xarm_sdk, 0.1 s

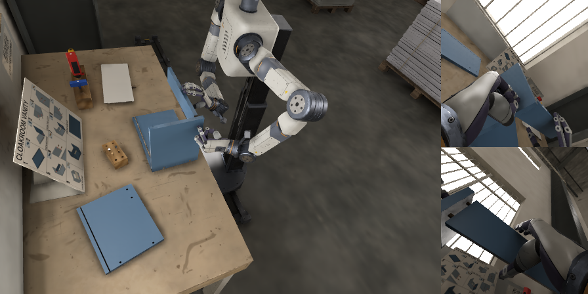R 329 208 1087, 98 18 -1, 0 4 100, 96, tips 15 -12 123, 21 105 125, 4 107 125, -13 107 122, -28 105 102. L 298 380 1090, 48 -87 6, -88 -48 1, 0, tips 21 -44 80, 17 -46 124, 6 -44 75, -10 -40 66, -23 -39 60. Base. Camera 513 1099 1888, -27 -59 -76, -96 23 16
right.set_servo_cartesian([329.1, 208.2, 1087.2, 90.3, 2.0, 100.3])
right.set_gripper_position(850)
right.move_thumb(15.1, -12.2, 122.8)
right.move_index(21.2, 104.7, 124.6)
right.move_middle(4.0, 106.5, 125.4)
right.move_ring(-12.7, 106.7, 122.0)
right.move_little(-28.3, 104.5, 102.1)
left.set_servo_cartesian([297.7, 379.9, 1089.7, 8.4, -86.7, 110.4])
left.set_gripper_position(0)
left.move_thumb(21.1, -44.0, 80.2)
left.move_index(17.5, -46.0, 123.9)
left.move_middle(5.7, -43.9, 74.8)
left.move_ring(-9.7, -40.4, 66.2)
left.move_little(-22.5, -38.5, 59.7)
base.move(0.0, 0.0, 0.0)

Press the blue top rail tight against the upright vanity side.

right.move_thumb(14.9, -12.5, 123.4)
right.move_index(21.1, 105.4, 124.7)
right.move_middle(3.5, 106.4, 125.3)
right.move_ring(-12.6, 106.6, 122.0)
right.move_little(-28.4, 104.8, 102.6)
left.move_thumb(21.1, -44.1, 80.2)
left.move_index(17.2, -47.1, 124.2)
left.move_middle(5.7, -43.9, 74.7)
left.move_ring(-9.7, -40.0, 66.2)
left.move_little(-22.5, -38.5, 59.6)
base.move(0.1, 0.0, 0.0)
